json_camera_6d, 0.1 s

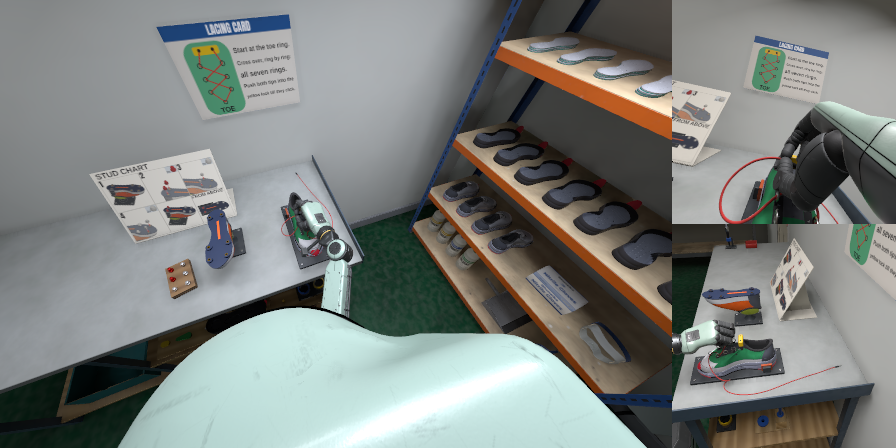R -154 -34 873, -61 -2 80, -9 -99 -9, 0, tips 23 48 127, 25 65 129, 8 53 85, -13 49 76. Base. Camera 822, 0 -59 -81
{"arm": {"position": [-0.154, -0.034, 0.873], "rotation": [-0.790, 0.130, -0.600, -0.094, -0.991, -0.091], "gripper": 0.000, "thumb": [0.023, 0.048, 0.127], "index": [0.025, 0.065, 0.129], "middle": [0.008, 0.053, 0.085], "ring": [-0.013, 0.049, 0.076]}, "base": [0.000, 0.000, 0.000]}

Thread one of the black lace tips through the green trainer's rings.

{"arm": {"position": [-0.150, -0.032, 0.883], "rotation": [-0.795, 0.120, -0.595, -0.081, -0.992, -0.092], "gripper": 0.000, "thumb": [0.023, 0.050, 0.127], "index": [0.025, 0.064, 0.129], "middle": [0.008, 0.053, 0.085], "ring": [-0.013, 0.049, 0.075]}, "base": [0.000, 0.000, 0.000]}
